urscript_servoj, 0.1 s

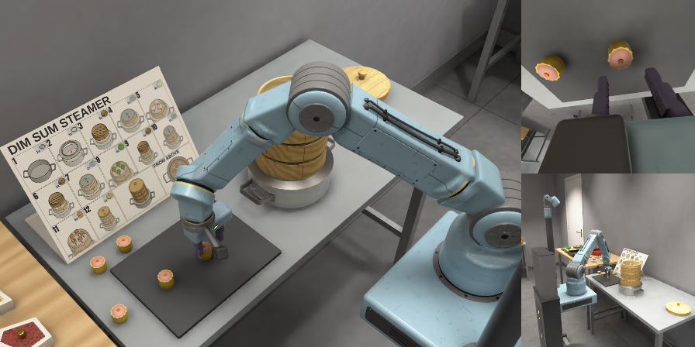R joints -36 53 1 91 -11 42 26, 520 338 70, 0 0 -100, 0 -100 0, 48. Torso joints 535. Base. Camera -119 817 1085, 49 -51 -70, -72 -70 1
servoj([-0.6256, 0.9243, 0.0102, 1.5824, -0.1963, 0.7355, 0.4507])
rq_move(87)
set_torso([0.535])
set_base([0.000, 0.000, 0.0000])

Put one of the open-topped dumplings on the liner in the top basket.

servoj([-0.6207, 0.9358, 0.0111, 1.5708, -0.1969, 0.7358, 0.4462])
